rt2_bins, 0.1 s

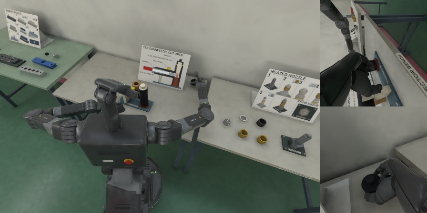R 694 -523 45, 60 41 -69, 56 -83 0, 34, tips 15 12 124, 13 78 125, 7 44 69, -10 40 62, -21 40 56. L 363 75 77, 73 -26 -63, 34 94 0, 28, tips 15 -17 125, 15 -76 126, 6 -44 74, -10 -40 66, -21 -40 59. Base. Camera -331 -190 996, 61 -2 -79, 0 -100 3

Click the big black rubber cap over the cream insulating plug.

0 120 135 142 127 128 137 204 128 128 128 128 128 128 128 128 127 128 128 127 128 128 127 128 128 128 128 128 128 180 128 128 128 128 128 128 128 128 128 128 128 128 128 128 128 128 128 128
